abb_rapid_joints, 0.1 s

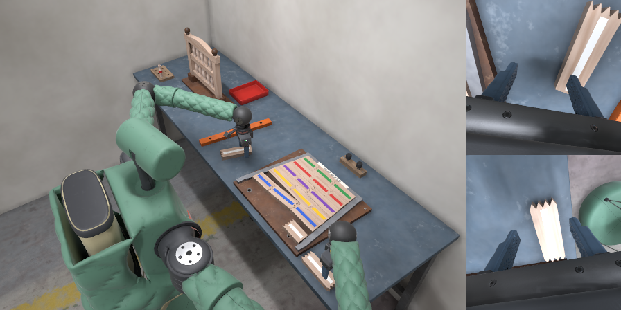R joints 89 77 -92 134 -93 87 -37, 539 -365 847, 0 0 -100, -100 -6 0, 73. L joints 82 73 -87 126 85 -87 -140, 594 373 820, 0 0 -100, 22 97 0, 73. Torso joints 537. Camera -50 -843 2068, 32 66 -68, 88 -48 -6
T_ROB_R: MoveAbsJ [88.6,77.1,-92.3,133.8,-93.2,87.3,-36.7], vmax, fine, tool0;
T_ROB_R: g_MoveTo 73.3;
T_ROB_L: MoveAbsJ [81.5,73.2,-87.3,126.3,84.7,-86.9,-139.7], vmax, fine, tool0;
T_ROB_L: g_MoveTo 73.1;
Set_torso [537.4];

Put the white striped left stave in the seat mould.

T_ROB_L: MoveAbsJ [80.8,77.0,-86.4,123.9,85.1,-86.6,-148.1], vmax, fine, tool0;
